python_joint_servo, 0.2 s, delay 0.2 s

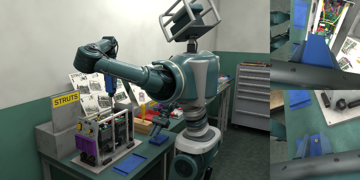R joints 54 54 -110 118 -124 12 -16, 272 -57 852, 7 76 -64, 100 -9 0, 24. L joints 122 53 -98 118 -64 96 -24, 364 197 1204, 0 -1 -100, 100 2 0, 42. Torso joints 488. Base. Camera -421 1026 1480, 59 -77 -26, -80 -60 -2
right.servo_j([0.943, 0.937, -1.927, 2.062, -2.165, 0.208, -0.274])
right.gripper.move(0.024)
left.servo_j([2.136, 0.917, -1.716, 2.062, -1.121, 1.668, -0.411])
left.gripper.move(0.042)
torso.move(0.488)
base.move(0.000, 0.000, 0.000)

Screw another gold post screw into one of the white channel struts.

right.servo_j([0.927, 0.918, -1.939, 2.023, -2.161, 0.181, -0.290])
left.servo_j([2.117, 0.917, -1.724, 2.079, -1.142, 1.649, -0.401])
left.gripper.move(0.032)
